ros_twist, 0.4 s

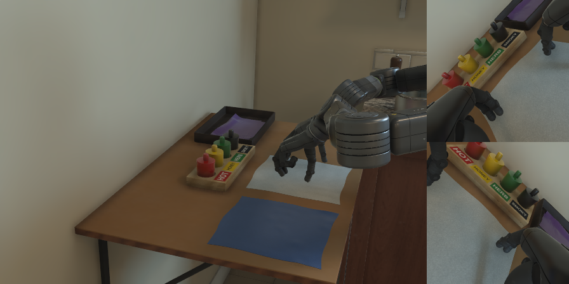R 459 -49 925, 1 0 -100, 98 20 1, 96, tips 15 -8 124, 24 102 125, 6 102 125, -10 40 66, -21 39 60. L 443 137 950, 0 0 -100, -98 20 0, 54, tips 15 -12 124, 23 -81 125, 6 -81 125, -10 -40 67, -21 -39 60. Base. Camera 145 1395 1531, 37 -86 -36, -92 -40 1

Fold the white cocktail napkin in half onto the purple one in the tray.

right_twist: {linear: {x: 0.001, y: 0.000, z: -0.021}, angular: {x: 0.00, y: 0.00, z: 0.00}}
right_gripper: {position: 0.096}
right_thumb: {thumb_x: 0.000, thumb_y: 0.000, thumb_z: 0.000}
right_index: {index_x: 0.000, index_y: 0.000, index_z: 0.000}
right_middle: {middle_x: 0.000, middle_y: 0.000, middle_z: 0.000}
right_ring: {ring_x: 0.000, ring_y: 0.000, ring_z: 0.000}
right_little: {little_x: 0.000, little_y: 0.000, little_z: 0.000}
left_twist: {linear: {x: 0.001, y: 0.000, z: -0.005}, angular: {x: 0.00, y: 0.00, z: 0.00}}
left_gripper: {position: 0.049}
left_thumb: {thumb_x: 0.000, thumb_y: -0.001, thumb_z: 0.000}
left_index: {index_x: 0.000, index_y: 0.001, index_z: 0.000}
left_middle: {middle_x: 0.000, middle_y: 0.003, middle_z: 0.000}
left_ring: {ring_x: 0.000, ring_y: 0.000, ring_z: -0.001}
left_little: {little_x: -0.001, little_y: 0.000, little_z: 0.000}
cmd_vel: {linear: {x: 0.000, y: 0.000}, angular: {z: 0.000}}
